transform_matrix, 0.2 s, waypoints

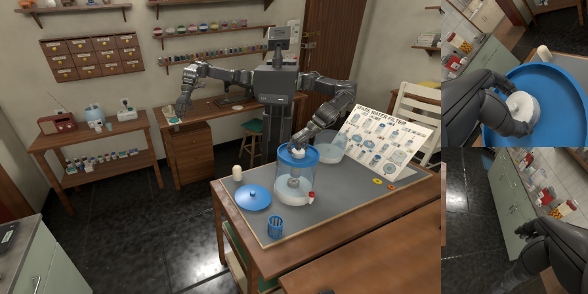R 610 -355 1133, 1 0 -100, 100 0 1, 81, tips 13 -10 103, 18 89 104, 3 90 105, -11 90 102, -24 88 86. L 632 221 1023, -1 2 -100, -43 90 2, 50, tips 13 -6 105, 20 -68 105, 5 -69 105, -8 -34 48, -18 -34 44. Base. Camera 1527 265 1570, -77 -37 -52, -40 92 -7
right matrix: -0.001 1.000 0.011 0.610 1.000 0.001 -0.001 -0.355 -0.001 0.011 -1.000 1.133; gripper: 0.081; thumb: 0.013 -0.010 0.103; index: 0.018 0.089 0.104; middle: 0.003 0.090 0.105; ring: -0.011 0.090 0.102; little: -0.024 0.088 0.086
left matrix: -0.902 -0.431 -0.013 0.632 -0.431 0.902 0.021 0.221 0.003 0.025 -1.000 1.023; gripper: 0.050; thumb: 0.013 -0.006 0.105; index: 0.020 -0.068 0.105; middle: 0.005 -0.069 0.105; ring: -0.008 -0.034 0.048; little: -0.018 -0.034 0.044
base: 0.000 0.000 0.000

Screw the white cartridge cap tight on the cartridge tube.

right matrix: 0.000 1.000 -0.002 0.611 1.000 0.000 -0.001 -0.356 -0.001 -0.002 -1.000 1.133
left matrix: -0.993 -0.116 -0.006 0.631 -0.116 0.993 0.008 0.218 0.005 0.009 -1.000 1.018; gripper: 0.036; thumb: 0.015 -0.042 0.096; index: 0.018 -0.051 0.102; middle: 0.005 -0.052 0.101
